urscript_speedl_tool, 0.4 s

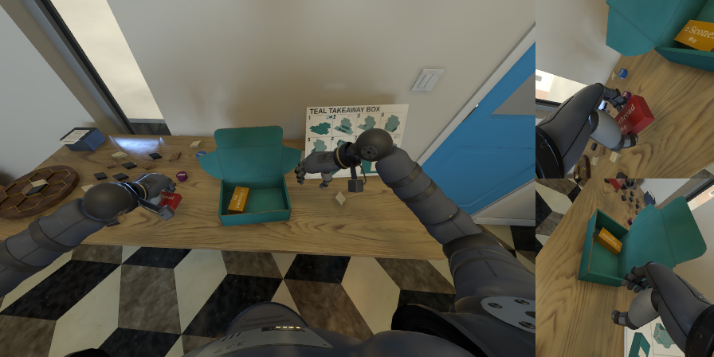R 144 447 370, 6 99 16, -94 0 34, 50, tips 15 14 124, 21 79 125, 4 79 125, -13 80 122, -27 82 109. L -332 475 328, -28 95 16, -22 10 -97, 45, tips 14 -12 124, 24 -73 125, 7 -73 126, -10 -42 56, -22 -41 51. Base. Head -6 49. Camera 614, 0 76 65, 100 0 0

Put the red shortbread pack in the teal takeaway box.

speedl(in_tool([0.000, 0.000, 0.000, 0.00, 0.00, 0.00]), a=5) # right
rq_move(123) # right
set_thumb([0.000, 0.000, 0.000]) # right
set_index([0.000, 0.000, 0.000]) # right
set_middle([0.000, 0.000, 0.000]) # right
set_ring([0.000, 0.000, 0.000]) # right
set_little([0.000, 0.000, 0.000]) # right
speedl(in_tool([0.216, -0.129, -0.093, 0.04, 0.02, 0.12]), a=5) # left
rq_move(173) # left
set_thumb([0.000, 0.000, 0.000]) # left
set_index([0.000, 0.000, 0.000]) # left
set_middle([0.000, 0.000, 0.000]) # left
set_ring([0.000, 0.000, 0.000]) # left
set_little([0.000, 0.000, 0.000]) # left
set_base([0.000, 0.000, 0.000])
set_head([0.00, 0.00])
